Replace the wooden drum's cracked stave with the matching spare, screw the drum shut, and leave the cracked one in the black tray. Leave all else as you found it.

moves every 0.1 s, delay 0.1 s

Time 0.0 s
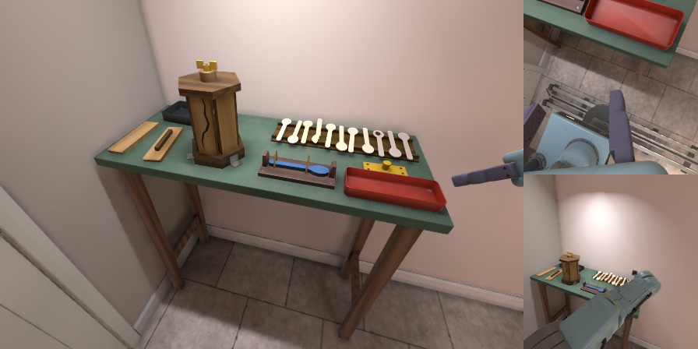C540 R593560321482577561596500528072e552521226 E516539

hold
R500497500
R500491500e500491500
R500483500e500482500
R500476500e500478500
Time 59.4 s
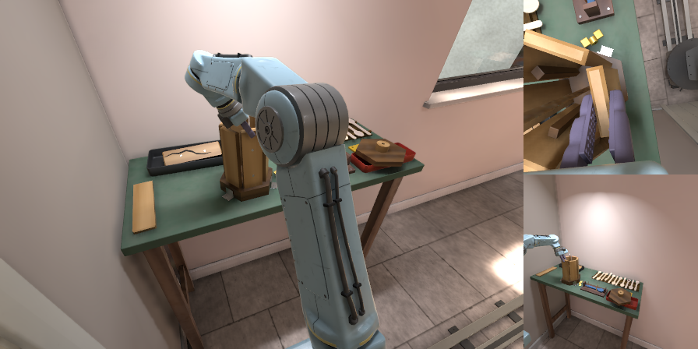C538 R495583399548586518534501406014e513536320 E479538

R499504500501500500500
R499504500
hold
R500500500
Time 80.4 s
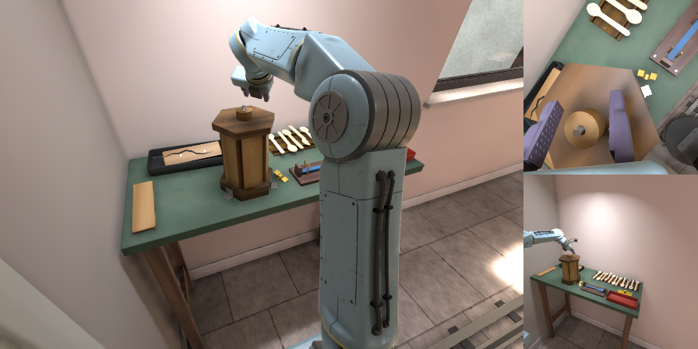C538 R506565421514580558591513461051e531532316 E479538

R534537518488512515490
R528543513487510514500
R523547509487508513500
R518551506487506511500
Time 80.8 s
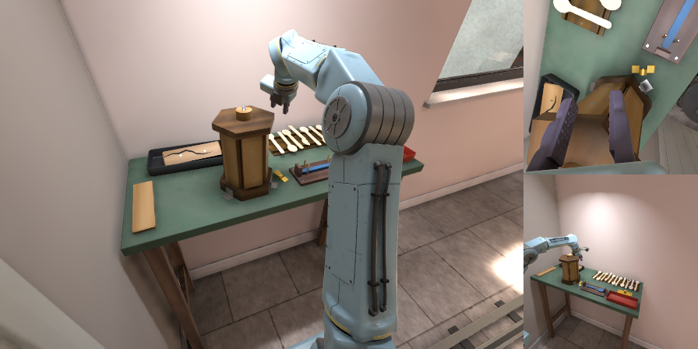C538 R521580428503591540578523442035e539539329 E479538

R512553502487504509500
R506555498487503508500
R501554496487502507500
R496550494488501506500
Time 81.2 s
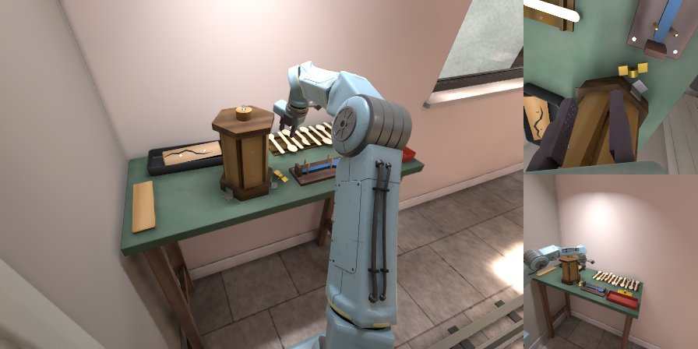C538 R527603429491597522570522432035e546548338 E479538

R492546494490500504500
R491538494494500502500
R490531496497500501500
R492521498
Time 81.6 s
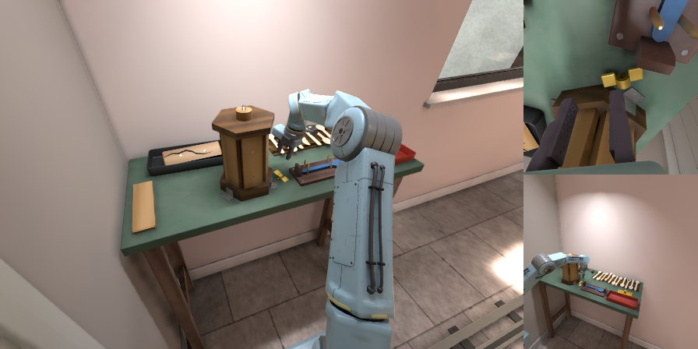C538 R524623427485599508568516429035e548555345 E479538

R495513499
R497505500
hold
R500500500
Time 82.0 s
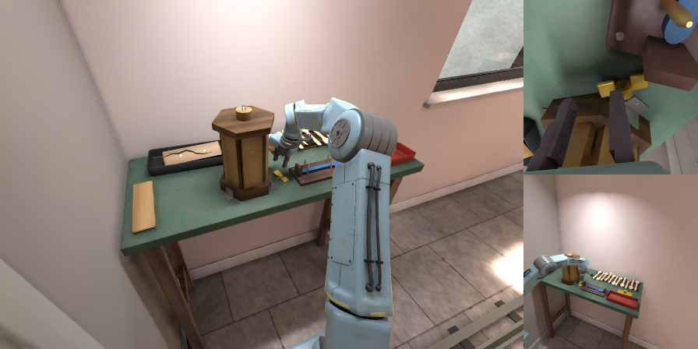C538 R521630427484599507568516429035e547557347 E479538

hold
R500500500
R500504499500500501500
R501510498501500502500e509502500
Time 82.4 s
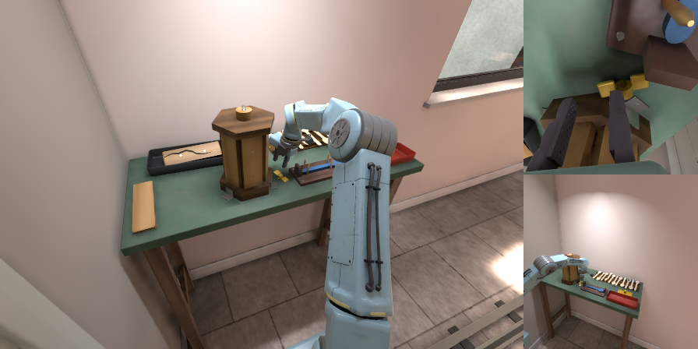C538 R521630427484599507568516429035e547557347 E479538

R501514498502500502500
R500515499
R497514499
R497512500
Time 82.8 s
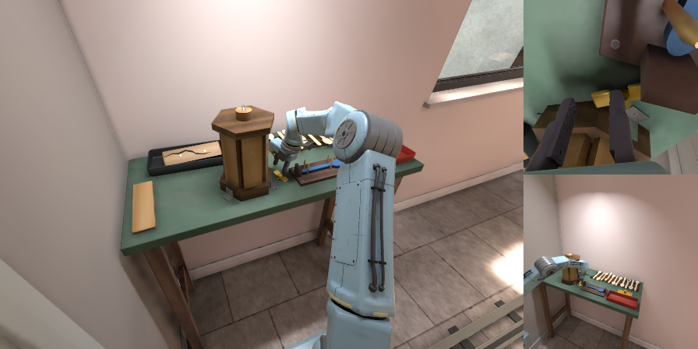C538 R521635426482598509568519429035e550558347 E479538

R498508500
R497505500
R497502500
R498501501
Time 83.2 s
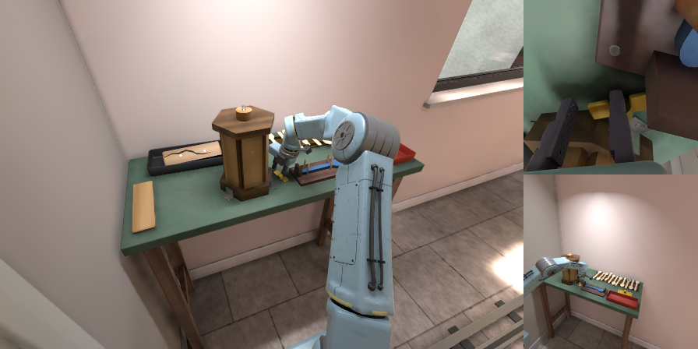C538 R520639426482598509568519429035e550560348 E479538

hold
hold
R500499500500500500465
hold
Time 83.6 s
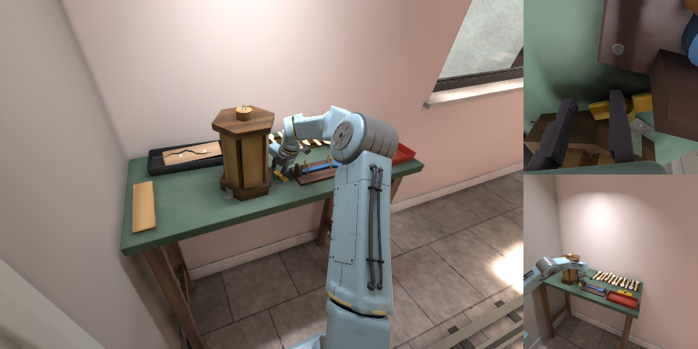C538 R520639426482598508568519429035e550560349 E479538

hold
hold
hold
hold
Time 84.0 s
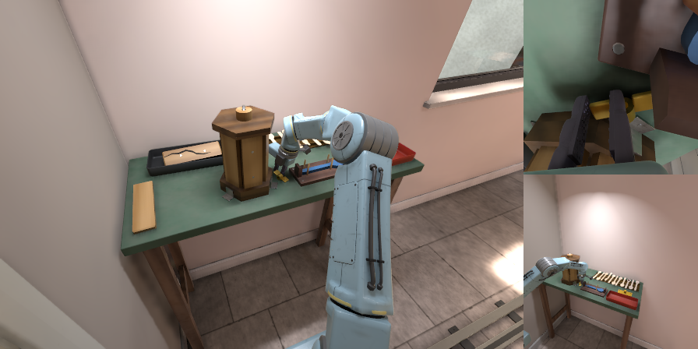C538 R520639426482598508568519429021e550560349 E479538

hold
hold
R500498500
R501494500
R502487500
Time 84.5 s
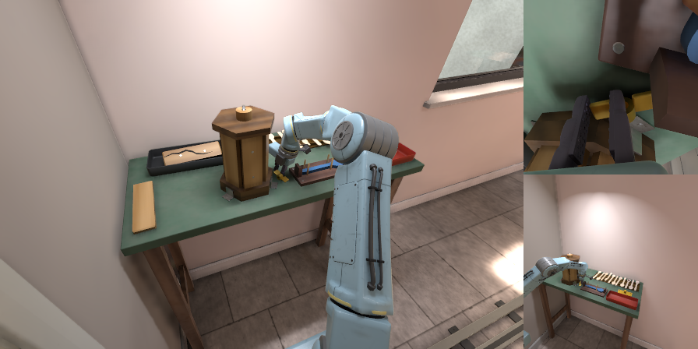C538 R520639426482598508568519429020e550560348 E479538

R505479501
R509471502501501499500
R514466503502502496500
R518462505503503491500
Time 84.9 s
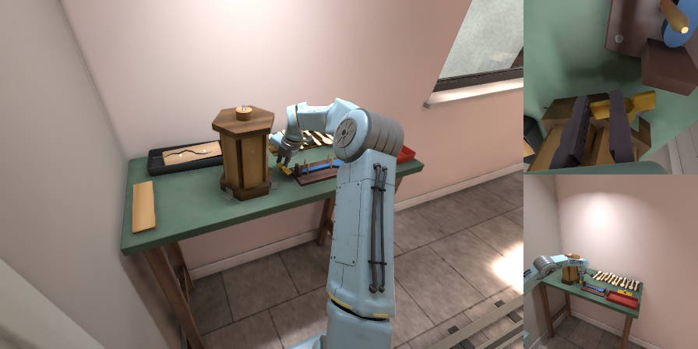C538 R523628427483598510567519428020e550557346 E479538

R520460506504504486500
R521457507505505483500
R520455507507506481500
R517453506508506479500
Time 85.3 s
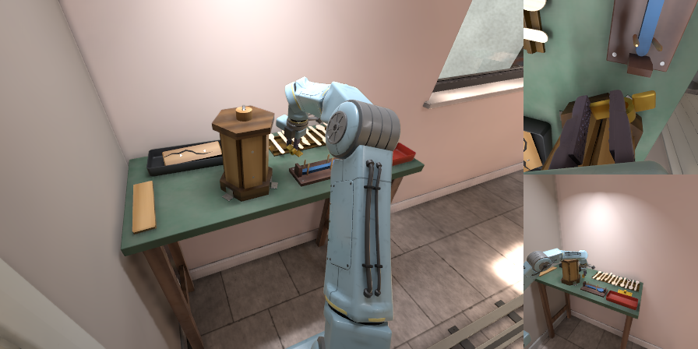C538 R532610429505598517565509425020e544551342 E479538

R512451504508506479500
R506450502508507479500
R500450500508507479500
R493450498509507479500
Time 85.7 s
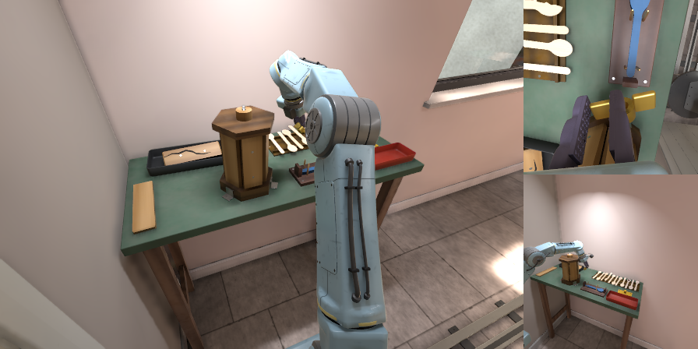C538 R536589430537589526559499419020e533546337 E479538

R487452496509506480500
R481456493509506480500
R474461490509506479500
R468465488510506479500
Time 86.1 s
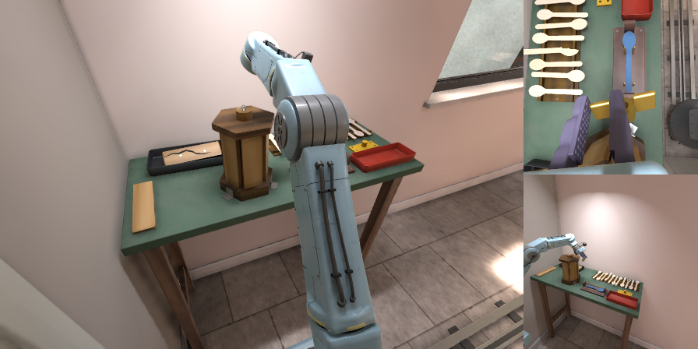C538 R530568428563570532550495414020e520545334 E479538

R463471486510506480500
R460478485510506480500
R457485484511505480500
R455491483511504480500e464509491
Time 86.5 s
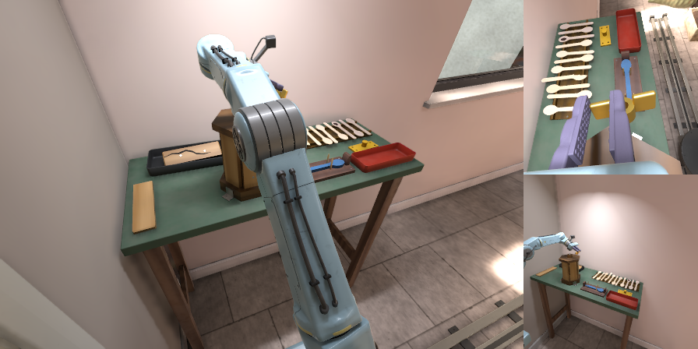C538 R513556422584543534540495409020e503546330 E479538

R456496483510504481500e465513494
R462502488509504484500e467517497
R468505494508503487500e471519501
R479508502505502491500e480518506
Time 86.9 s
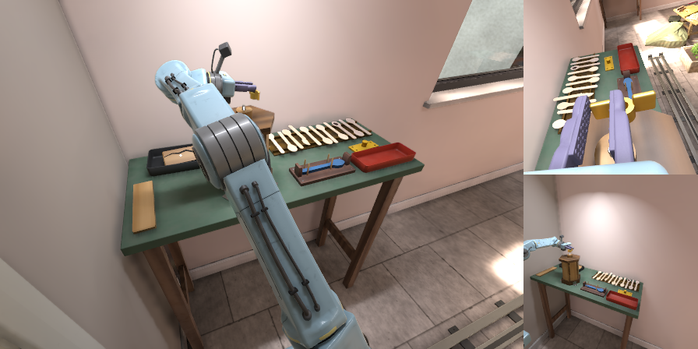C538 R496555416593514534534499406020e488551327 E479538

R489510508
R496508509500501499500
R499505506
R500502503
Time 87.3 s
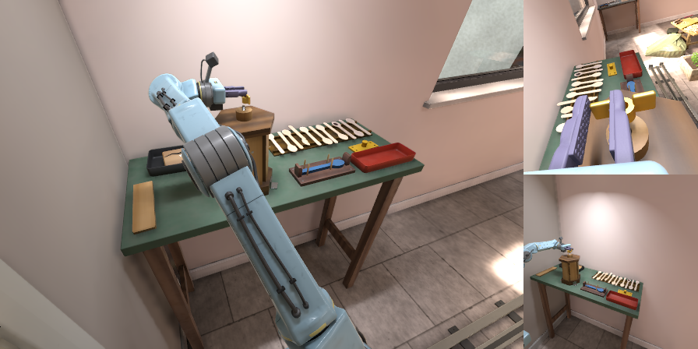C538 R491559418594508532532500405020e482558330 E479538

hold
hold
hold
R499501500
R497502499
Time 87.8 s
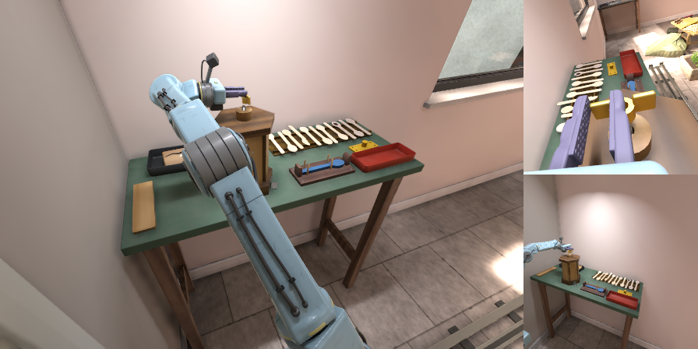C538 R491559419594508532532500405020e482559331 E479538

R496503499
R496504499
R498505499500500501500
R499506499
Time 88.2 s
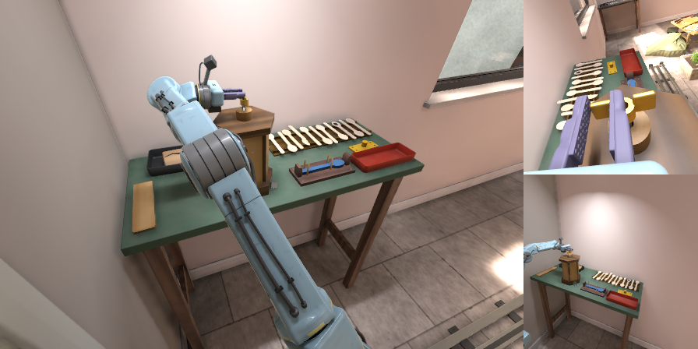C538 R489561418594508532532500405020e481560331 E479538

R500505500
R500505500
R500504500
R500500500
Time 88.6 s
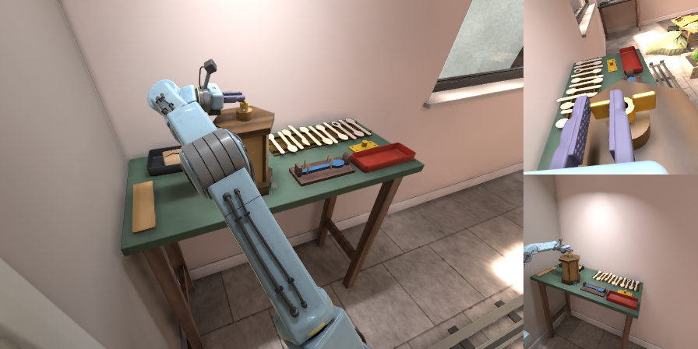C538 R489563418594508533533500405020e481560331 E479538

hold
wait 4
R500500500500500500510
R500500500500500500506
hold
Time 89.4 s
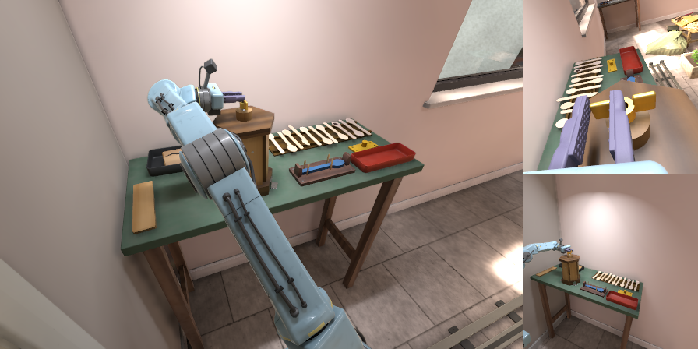C538 R489562418594509532533500405023e481560331 E479538

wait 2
R499500500
R498499499500500500511
R494499497499499501500
R491499495497497503518
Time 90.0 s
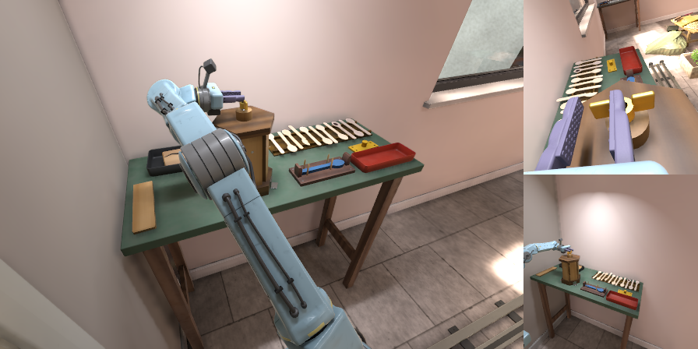C538 R488562418594509532533500405034e481560331 E479538

R491500495494494507500
R494502497491490511512
R496503499489488514500
R496503498488487515511
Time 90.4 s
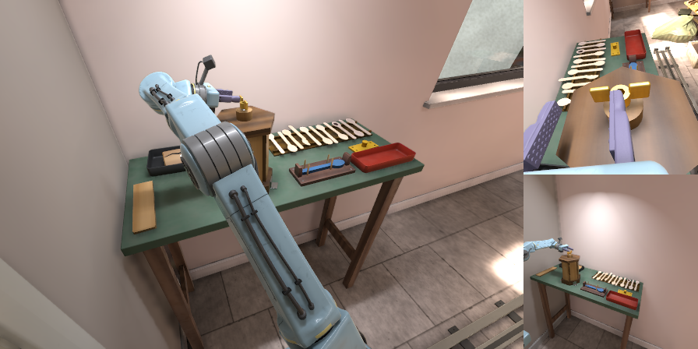C538 R485563416588524541543495410056e483555327 E479538

R496504498487487515500
R496504498487487515510
R496503499488487515500
R496503498488487515500
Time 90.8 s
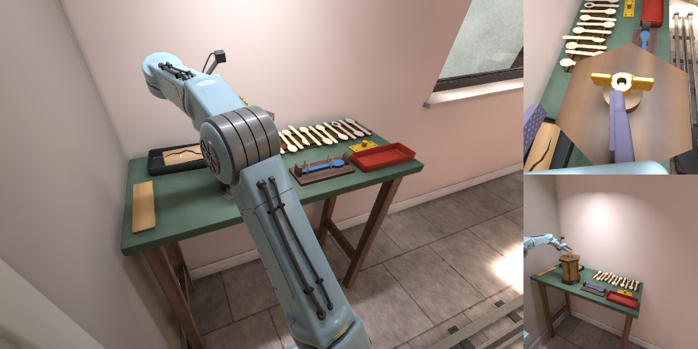C538 R483565416570551550562491422072e492546324 E479538

R498502499488487515500
R499501500487486515500
R500500500487487515500
R500500499488488515500
